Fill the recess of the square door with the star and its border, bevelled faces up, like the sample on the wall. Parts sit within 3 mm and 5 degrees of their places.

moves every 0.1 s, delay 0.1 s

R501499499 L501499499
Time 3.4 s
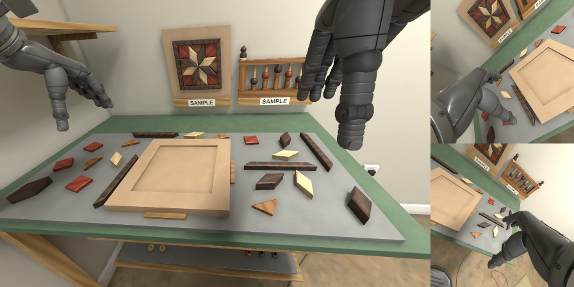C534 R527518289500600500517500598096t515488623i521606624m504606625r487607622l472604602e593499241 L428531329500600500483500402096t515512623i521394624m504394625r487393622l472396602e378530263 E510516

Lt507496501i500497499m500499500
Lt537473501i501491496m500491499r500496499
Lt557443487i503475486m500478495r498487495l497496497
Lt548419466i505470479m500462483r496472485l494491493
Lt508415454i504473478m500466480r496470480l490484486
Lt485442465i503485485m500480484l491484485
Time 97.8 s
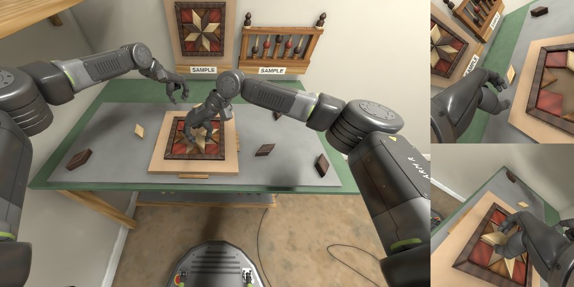C552 R485608339502600493400502501030t515523624i524569625m506568625r490543556l478541551e575561305 L462603387500600500428500431026t515474624i524433625m506433625r490460566l478461560e410542303 E501547

hold
R500503499500497500500t499509498
R500506499499495500500
R499506500499496500500
R499502503
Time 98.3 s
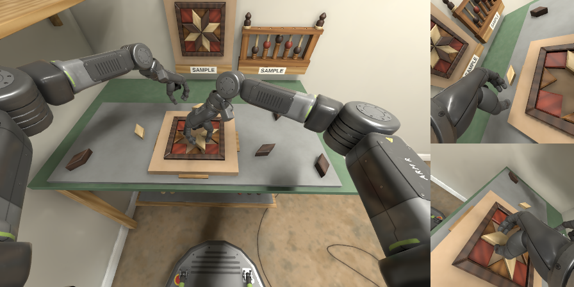C552 R485610339503600492400502497030t514523624i524569625m506568625r490543556l478541551e574562305 L462603387500600500428500431026t515474624i524433625m506433625r490460566l478461560e410542303 E501547

R499503501502499501500
R501505498504500501500
R502507496505500502500
R502506496506500502500
R502503497504500502500
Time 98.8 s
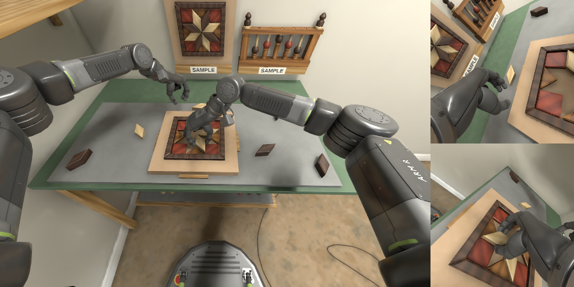C552 R485613339501600497400501496030t514523624i524569625m506568625r490543556l478541551e575564305 L462603387500600500428500431026t515474624i524433625m506433625r490460566l478461560e410542303 E501547

R502500498
hold
hold
Rt500504499i500498499m500498499 L504499501500496500500t500506500i500494500m500494500
Rt500501500i500500501m500499500 L509498504500492500500t500509500i500491500m500492500
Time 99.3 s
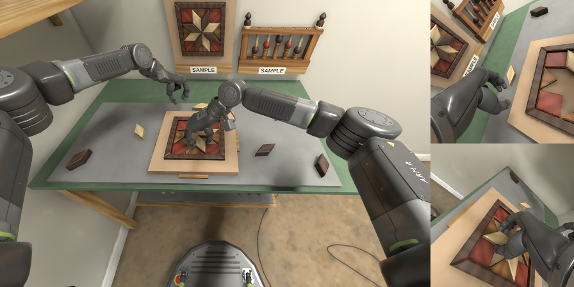C552 R485613339500600500400500497031t514523624i524569625m506569625r490543556l478541551e577565304 L462603387500600500428500431026t515474624i524433625m506432625r490460566l478461560e410542303 E501547

Rt500499500i500501500m500501500 L517498508500486500500t500507500
Rt500498500i500502500m500502500 L524499512500479500500
R501497499t500498500i500502500m500502500 L530502515500473500500
R501494499t500497500i500503500m500503500 L533506517500470501500m500499500
R501490499t500497500i500504500m500505500r500500503l500499501 L533513517501471501500
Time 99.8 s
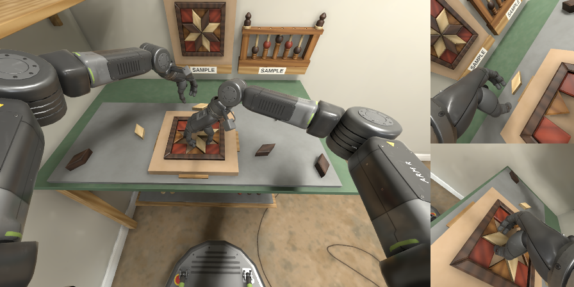C552 R485613339500600500400500497036t514521624i524572626m506571626r490543556l478541551e577565304 L472604393500600499455499411042t515482624i524424625m506425625r490460566l478461560e419538306 E501547

R504489499500501500500t501498500r500499504l501498505 L528519515501475500500e547512509
R513490498500505500500r500498507l500499504 L520520510501482500500e534521507
R525494497500509500500l500499503 L512516505500488500500e521522504
R541497497500515500500r500501503l500500502 L505507502501494500500
R554498496500519500500r500500502e552492477 L502502499
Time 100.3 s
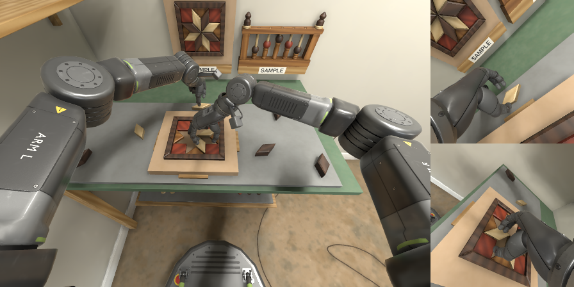C552 R492609338500600500400500505042t515518624i524575626m506576626r490541563l478540556e582562303 L483612399500600499487499401043t515482624i524424625m506424625r490460566l478461560e438543310 E501547

R564499496500523500500r500500502l501500502e557491470
R568499495500525500500e556492464 L500499498
R568500495500525500500l501500502e551496460
R566502496500524499500r500499501e546495458
R560505496500522499500e537495461
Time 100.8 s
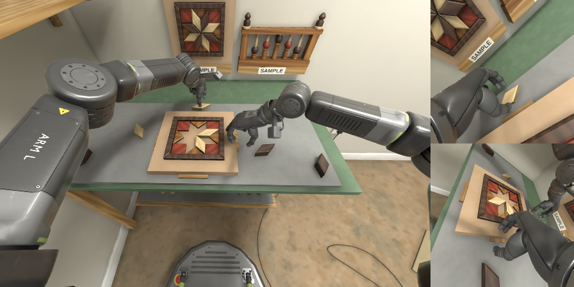C552 R524609337499600500411499545042t515518624i524575626m506576626r490541565l479539559e609559287 L483613399500600500487500401043t515482624i524424625m506424625r490460566l478461560e439544310 E501547

R552506496500519499500
R536505497500513500500 L499498499
R522505498499508500500
R509502499500504499500
R503500500500502499500
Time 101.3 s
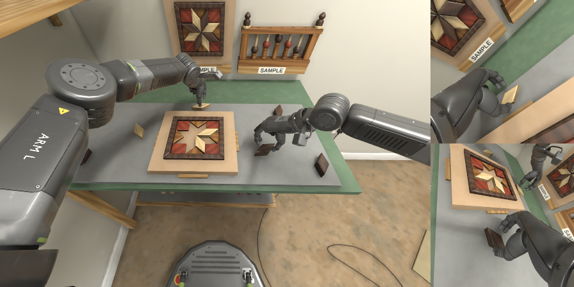C552 R544612336499600500425500566042t515518624i524575626m506576626r490540566l479539559e623558271 L483612399500600500487500401043t515482624i524424625m506424625r490460566l478461560e439544310 E501547

R499499499
hold
hold
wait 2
R497499499 L498499499
L497499499
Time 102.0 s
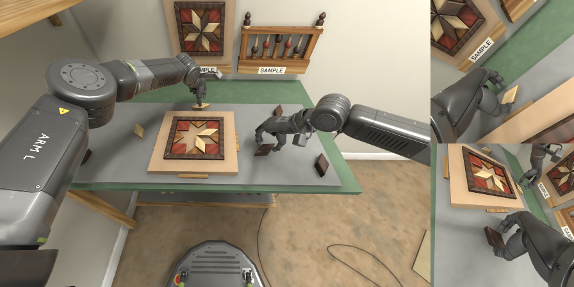C552 R545612336500600500425500566042t515518624i524575626m506576626r490540566l479539559e623558270 L483612399500600500487500401043t515482624i524424625m506424625r490460566l478461560e439544310 E501547

hold
hold
hold
L500503498
L499508498499500500500
L499513498e501515500
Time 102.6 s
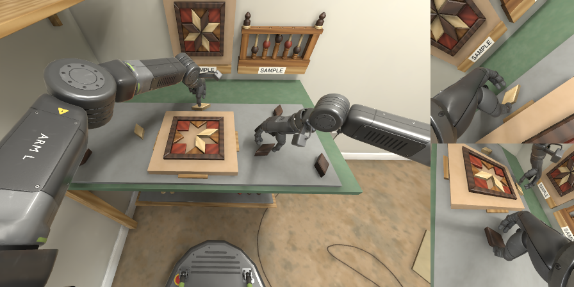C552 R544612336500600500425500566042t515518624i524575626m506576626r490540566l479539559e623558271 L483613399500600500487500401043t515482624i524424625m506424625r490460566l478461560e438544310 E501547

L499513499e502516501
L499511499
L499506499
L499502499
hold
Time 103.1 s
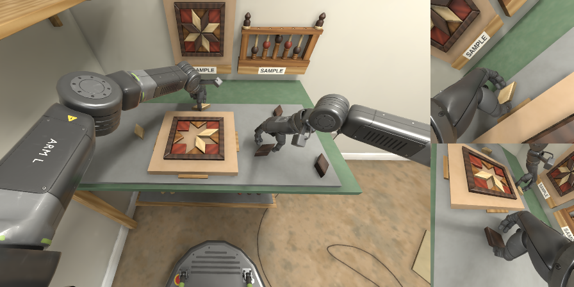C552 R544613336500600500425500566042t515518624i524575626m506576626r490540566l479539559e623558271 L483619399500600499487499401043t515482624i524424625m506424625r490460566l478461560e439549310 E501547

hold
hold
Lt500495500i500504500m500505500
hold
Lt500495500i500504500m500505500
Lt500496500i500504500m500505500
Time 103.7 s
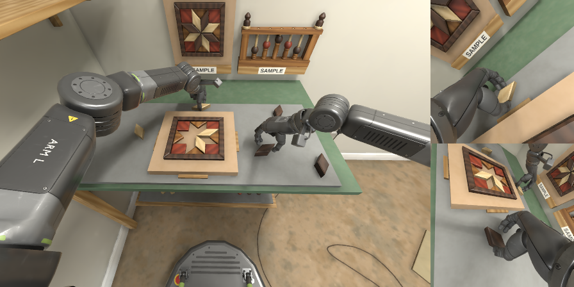C552 R544613336500600500425500566042t515518624i524575626m506576626r490540566l479539559e623558271 L483619399500600499487499401035t515478624i524427625m506428625r490460566l478461560e439549310 E501547

Lt500496500i500504500m500505500
L499497499t500501500i500504500m501500500
L499492499t500497499i499500500m500502499
L499484499t500491498i499501499m500504498r500500497l501499498
L499476498t501489498
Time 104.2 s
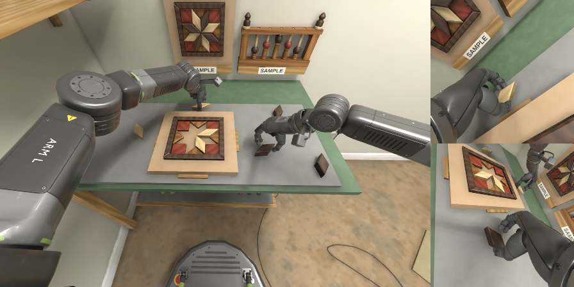C552 R544613336500600500425500566042t515518624i524575626m506576626r490540566l479539559e623558271 L483618399500600499487499401032t515477624i524430625m506430625r490460566l478461560e439549310 E501547

L499472497i500503500r500500497l501500497
L498476492t500492499m500505499r500500497l501500498
L496484483500499500500l500500498
L492492469499498501500i500504499r500500497l500500498e470480493
L489496455499497502500e463480491
